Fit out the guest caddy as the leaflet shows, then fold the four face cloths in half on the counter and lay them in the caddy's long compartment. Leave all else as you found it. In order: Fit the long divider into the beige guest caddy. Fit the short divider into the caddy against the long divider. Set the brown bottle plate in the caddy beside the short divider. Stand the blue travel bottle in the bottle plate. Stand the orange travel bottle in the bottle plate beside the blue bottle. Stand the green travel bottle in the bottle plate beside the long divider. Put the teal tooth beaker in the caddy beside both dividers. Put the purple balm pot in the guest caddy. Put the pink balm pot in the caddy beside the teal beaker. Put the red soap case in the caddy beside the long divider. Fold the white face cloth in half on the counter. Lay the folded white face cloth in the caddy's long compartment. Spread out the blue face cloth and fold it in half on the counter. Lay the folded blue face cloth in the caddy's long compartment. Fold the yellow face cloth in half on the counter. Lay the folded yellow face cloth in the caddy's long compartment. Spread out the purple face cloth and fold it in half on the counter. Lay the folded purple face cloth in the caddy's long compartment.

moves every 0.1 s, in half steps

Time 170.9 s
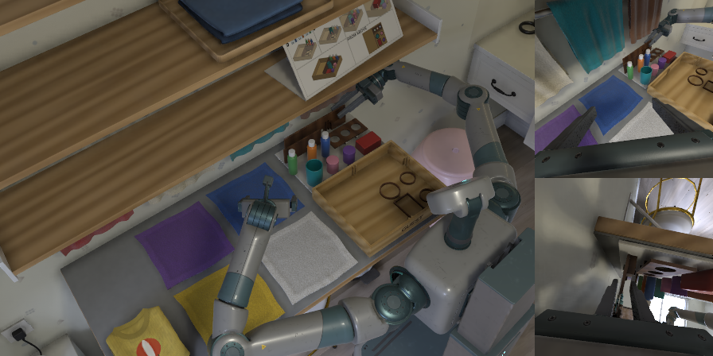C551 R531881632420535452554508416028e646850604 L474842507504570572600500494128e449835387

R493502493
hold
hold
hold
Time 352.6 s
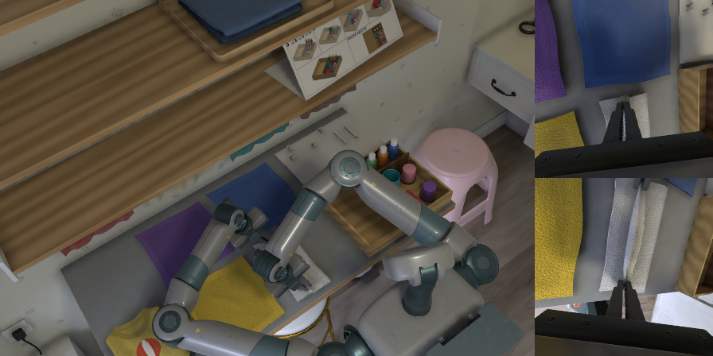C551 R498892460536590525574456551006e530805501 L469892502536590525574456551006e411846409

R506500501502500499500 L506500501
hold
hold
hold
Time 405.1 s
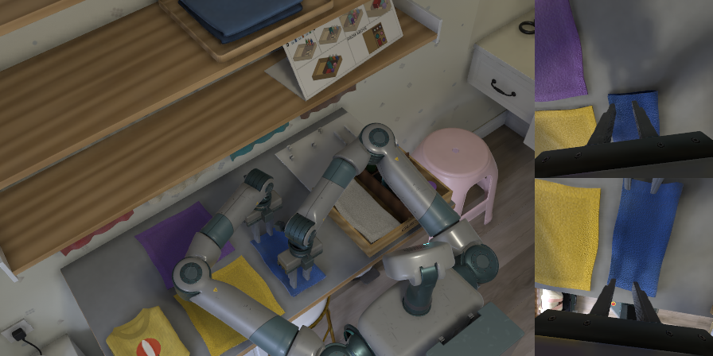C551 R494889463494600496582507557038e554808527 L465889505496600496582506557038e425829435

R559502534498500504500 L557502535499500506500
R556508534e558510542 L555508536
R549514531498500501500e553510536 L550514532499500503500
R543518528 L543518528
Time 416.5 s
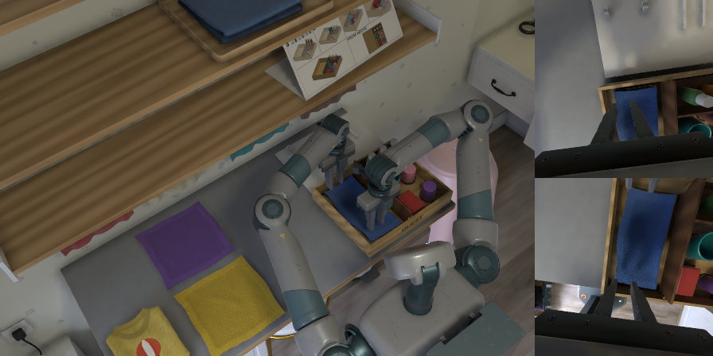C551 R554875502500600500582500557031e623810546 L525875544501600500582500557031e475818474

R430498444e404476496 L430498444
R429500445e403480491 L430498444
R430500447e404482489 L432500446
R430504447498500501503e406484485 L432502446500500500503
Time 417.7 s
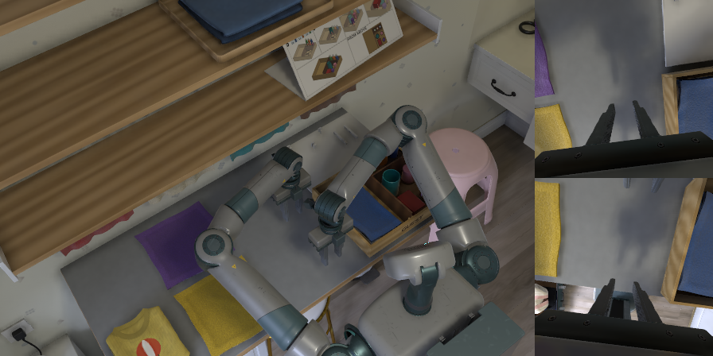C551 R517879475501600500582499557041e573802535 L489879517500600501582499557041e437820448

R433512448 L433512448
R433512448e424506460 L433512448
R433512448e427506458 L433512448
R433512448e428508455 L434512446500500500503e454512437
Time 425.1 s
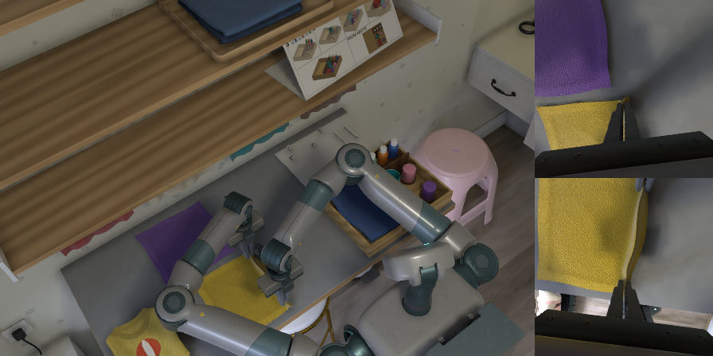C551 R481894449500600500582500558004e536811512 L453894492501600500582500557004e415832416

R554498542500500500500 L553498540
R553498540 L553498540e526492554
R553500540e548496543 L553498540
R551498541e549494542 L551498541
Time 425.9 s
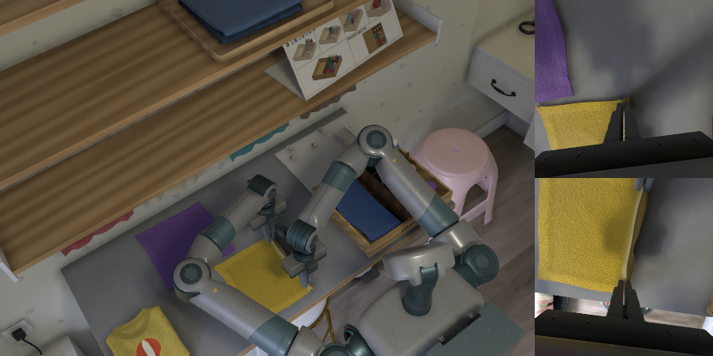C551 R498894464500600500582500557004e552810527 L470894506501600500582500557004e424830435

R555498536 L555498536
R555498536 L555498536
R555498536e557500535 L557500535
R555500536e559500534 L557500535
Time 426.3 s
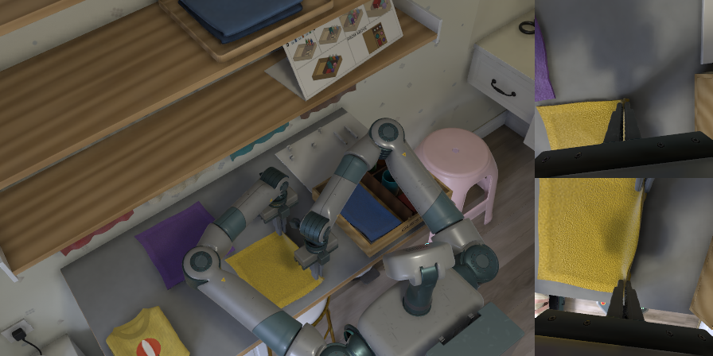C551 R507894470500600500582500558004e561810533 L479894512501600500582500557005e430830443

R557500535e560500533 L557500535
R557500535e562504532 L555498536
R555500536 L555498536
R550498532 L551500534
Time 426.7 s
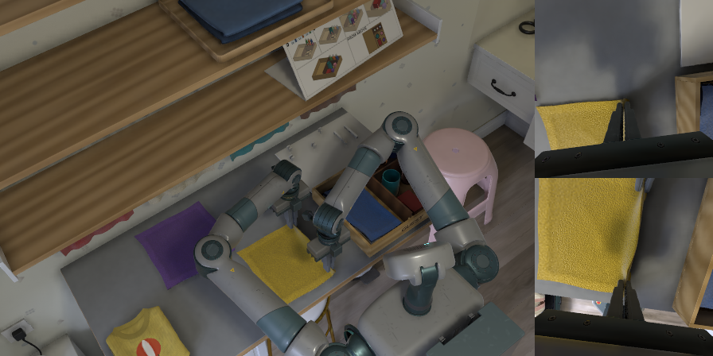C551 R517894477500600500582500558004e572810538 L489894519501600500582500557005e437830451

R544498529 L546500528
R535498523 L535500523
R527500517 L526498515
L515498509
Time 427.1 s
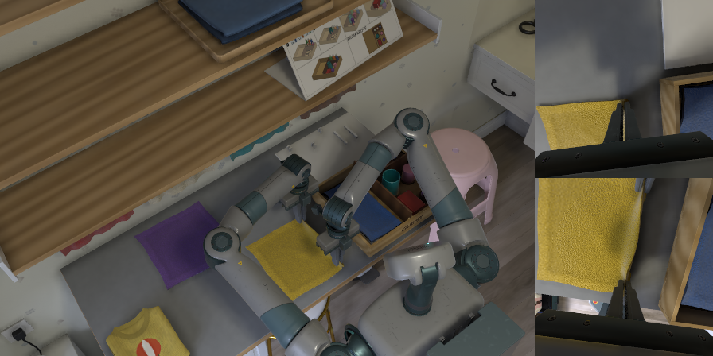C551 R523894481500600500582500558004e580811542 L495894523500600500582500557005e443830456

hold
R502498499
hold
hold
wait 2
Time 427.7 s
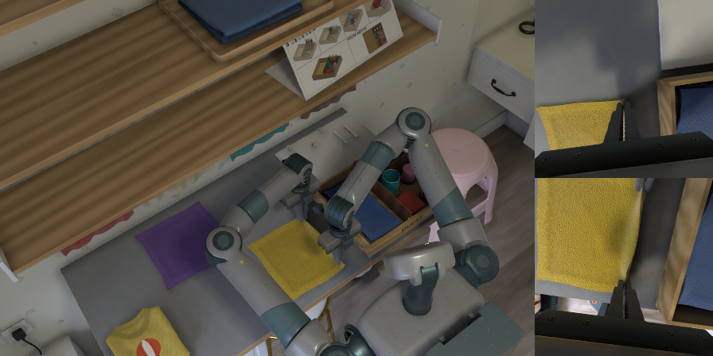C551 R524894482500600500582500557004e581811542 L496894524501600500582499557005e443830457

R498500497 L500500496
hold
hold
hold
hold
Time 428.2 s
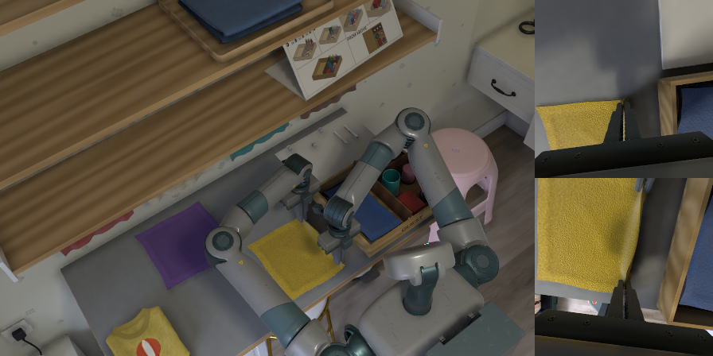C551 R524895482501600500582500557004e580811542 L496894524501600500582499557004e443830457

R501490497 L499492498
R497482495502502499500 L495482496502502499500
R490472492504502495500 L490472492504502495500
R485466488506500494500 L485466488506500494500
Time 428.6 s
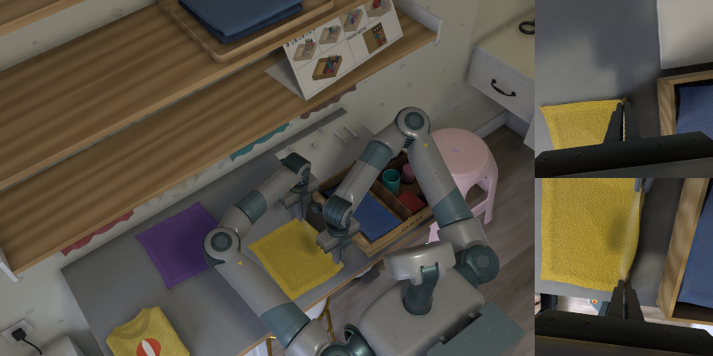C551 R523892481501600500582499557004e579809541 L495892523501600501582498557004e442829456

R481464484506500491500e463466471 L479464485506500491500
R477464481506500491500 L475464482506500491500
R473468479506500491500 L473466479506500491500
R470472478506500491500 L470472478506500491500
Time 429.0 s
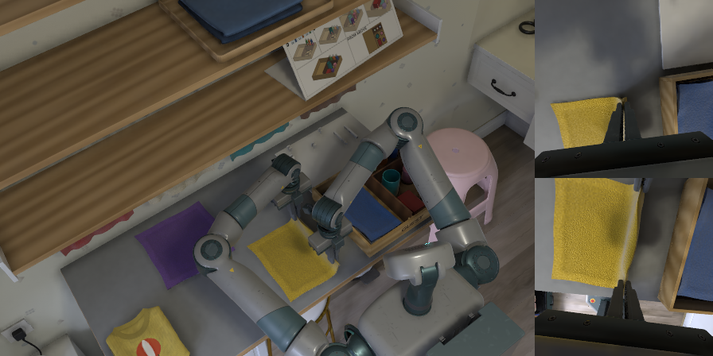C551 R519886478507600504582492557004e573803536 L491886520507600505582491557004e436828450

R466476476506500491500 L468474475506500491500
R465478474506500491500 L465478474506500491500e463500455
R464482473506500491500 L462482472505500492500
R462486472506500491500 L462486472506500491500
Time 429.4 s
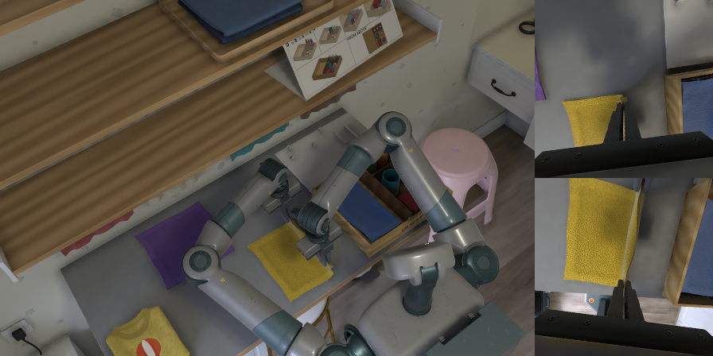C551 R513883475512599508581486556004e563800529 L485883517511599508582486556004e430827442

R462490472506500491500 L462490472505500490500
R462494472506500491500 L462494472505500490500
R462498472506500491500e443496453 L460498473505500490500
R462504472506500491500 L460502473506500491500
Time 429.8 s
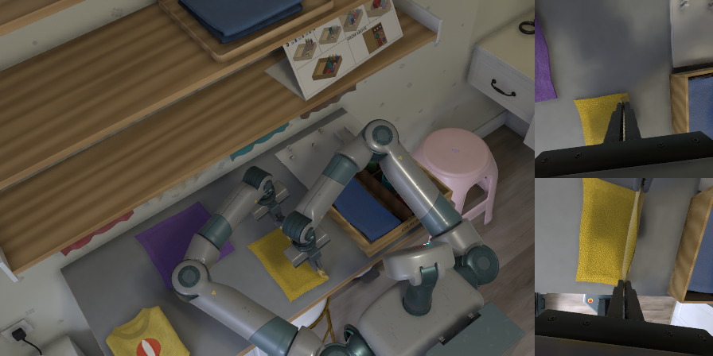C551 R505882469518598511580479556004e553799521 L477882511518598512580479556004e423830433

R462508472506500491500 L462506472506500491500
R464510473506498491500 L464510473506500491500
R468514475506498491500 L466514476506500491500
R470518478507500493500 L469518477506500491500
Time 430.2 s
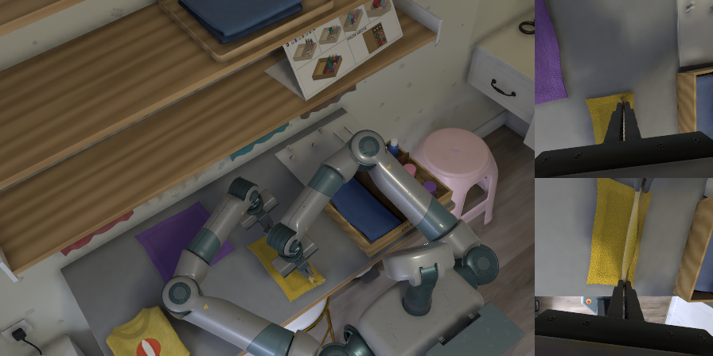C551 R499883465522596515579473555004e544800513 L471884507522596516579473555004e417834423

R473522479507500493500 L471522480506500491500
R474524481507500493500 L474524481506500491500
R478526483506500491500 L478526483505500492500
R482528485506500491500 L483528487506500491500
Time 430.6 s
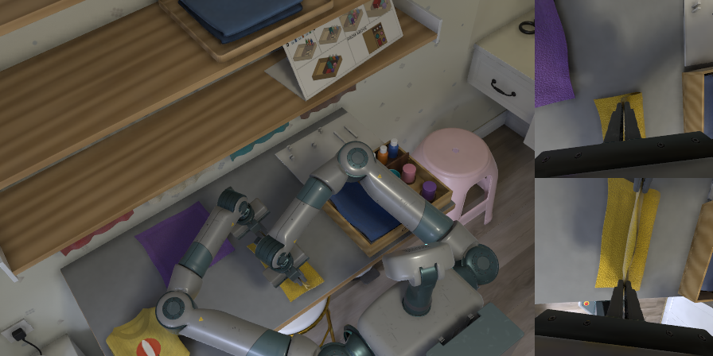C551 R494888462528594519577466554004e536803506 L466888504527594519578467554004e413840416

R488528488505500492500 L488526491505500492500
R493522493504500495500 L493522493
R498514497 L497512495502500496500e495510489
Le498500492
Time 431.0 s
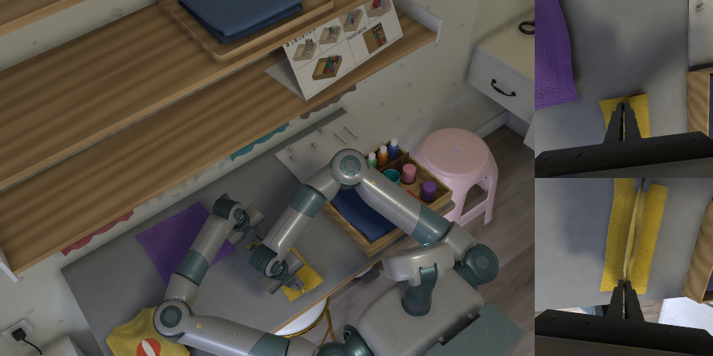C551 R492892461531593521576463553004e531807503 L464892503530593521576463553004e412844412

hold
hold
hold
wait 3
R504498500 L506500501
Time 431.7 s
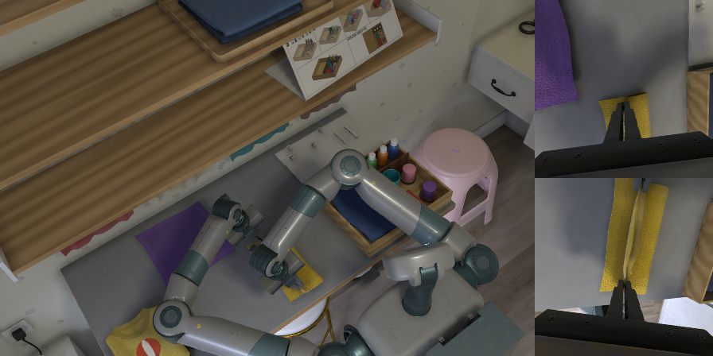C551 R492892461530593521576463553004e531807503 L464892503531593521576463553004e412843411

R506498501
hold
hold
hold
R502498499500500500514 L503498501500500500514
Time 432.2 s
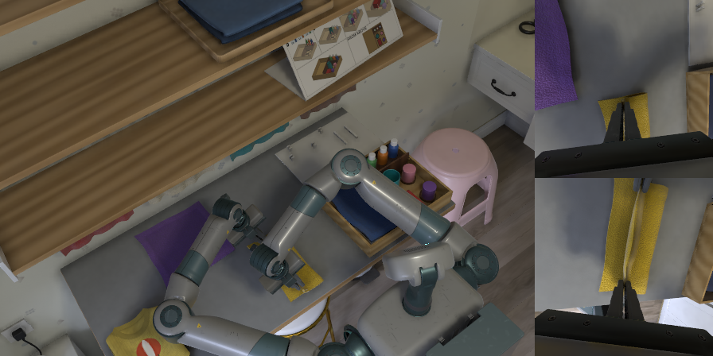C551 R492892461530593521576463553004e531807503 L464892503531593521576463553004e412843411

hold
hold
hold
hold
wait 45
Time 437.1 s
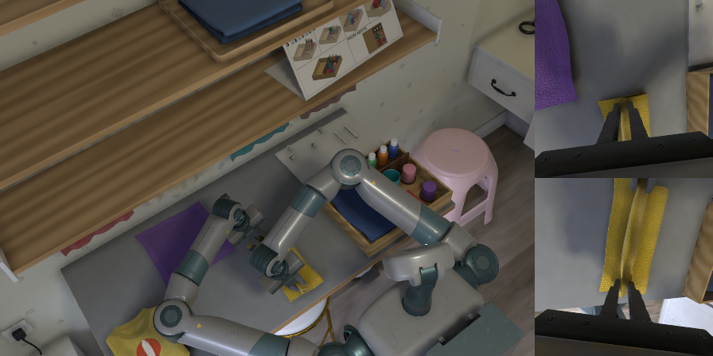C551 R492892461530593521576463553018e531807503 L464892503531593521576463553018e412843411

R503498498498500501514 L502496499499500503514
R501494497494500509500 L501492497495500510500
R500490496490500518515 L500488496488500519525
R499486498485500526500e544488548 L501486497482500525500
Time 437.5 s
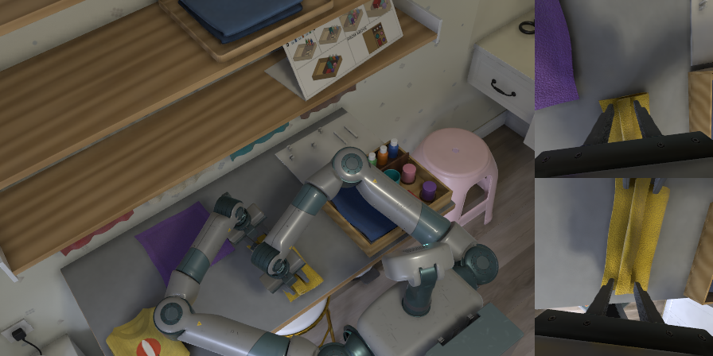C551 R492892460528594519577466554045e533806505 L464892503528594520577466553046e413841414

R502488499482500528515e552490557 L502488499480498529515
R503490501480500529500 L502492499480500529500
R504496500479500527511 L503496501480500529511
R503500501481500526500 L503500501482500525500
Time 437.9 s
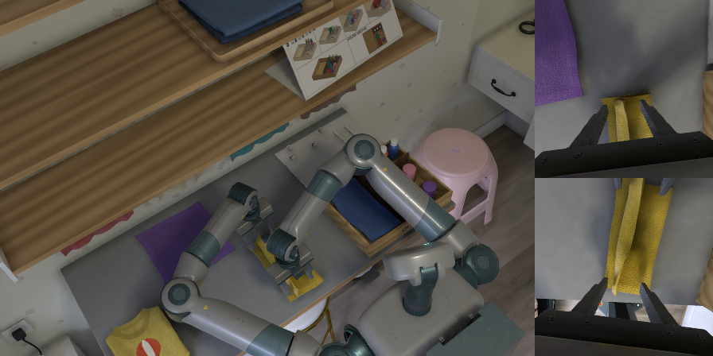C551 R492890460512599509581485556073e542805515 L464891503512599509581485556074e417834423

R506504501485500521500 L504502500486500523500
R503504501490500513500 L503502501491500515500
hold
hold
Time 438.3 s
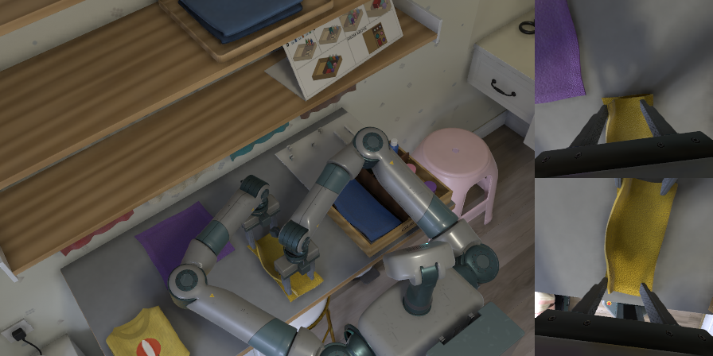C551 R492891461501600500582499557074e548807521 L464891503500600500582500557074e421831429

R502498499
hold
hold
hold
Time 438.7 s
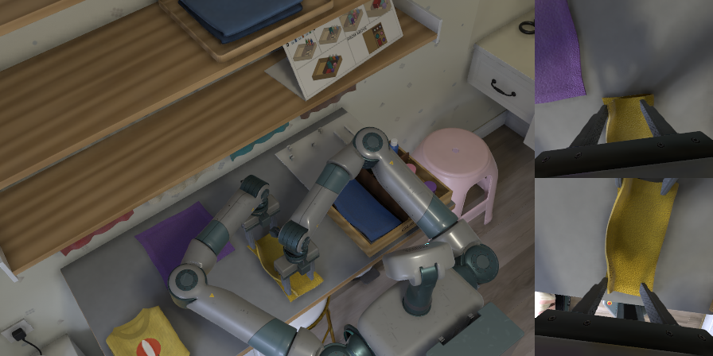C551 R492891461501600500582499557074e548807522 L464891503500600500582500557074e421831430

R498498497501500502500 L499496494
R492496491 L492496491
R484494486499500503500 L484492486
R481490484 L482490485
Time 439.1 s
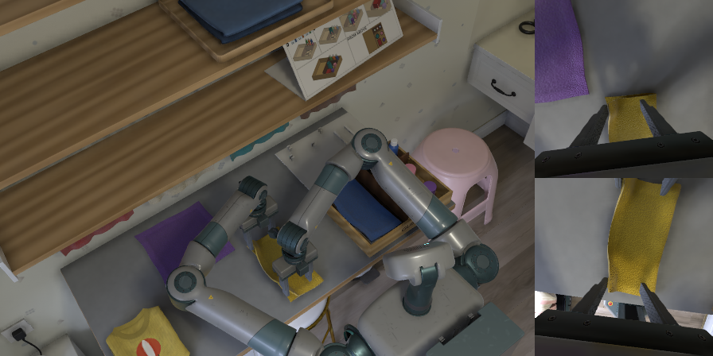C551 R491891459500600500582500557074e547807521 L462891502500600500582500557074e420831428

R482486485 L482484485
R485480488 L484480486
R492474491 L492474491
R499472494 L497472495
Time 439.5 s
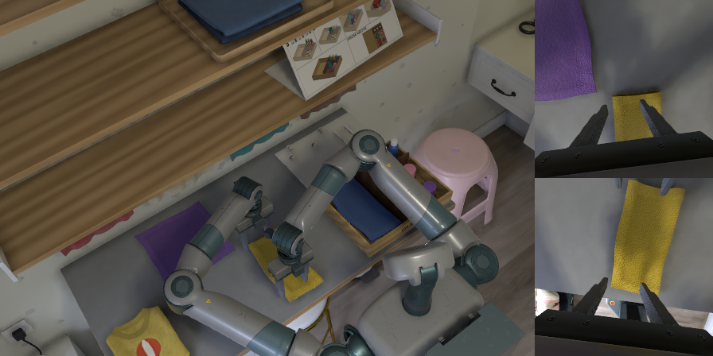C551 R487887457500600500582500557074e545806518 L459887499500600500582500557074e419830425

R501478497 L502478499
hold
hold
hold
hold
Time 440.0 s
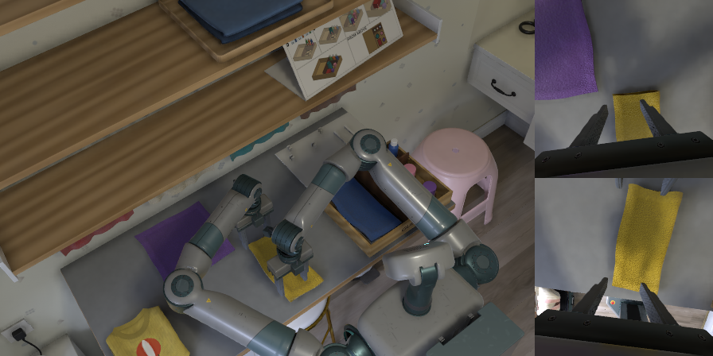C551 R487885457500600500582500557074e545805518 L459886499500600500582500557074e419828425

R508500502500500500497 L506500501498500501497
R512502504501500502489 L512500504
R520504509499500503500e519498516 L520502509498498504491
R524504513498500504489 L526504512498498504481
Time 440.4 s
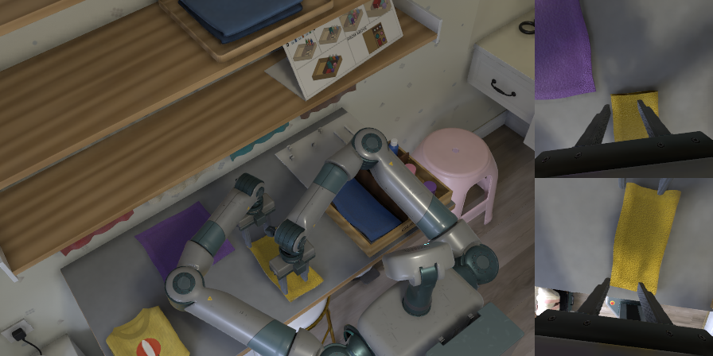C551 R489886458499600500582501557052e546805519 L461886500499600499582501557052e420828427

R531506516496500505500 L531506516497500507500
R534506517496500505489 L535506519497500507489
R538508519496500505500 L536508520495500508500
R538508519496500505491 L536508520494500506491
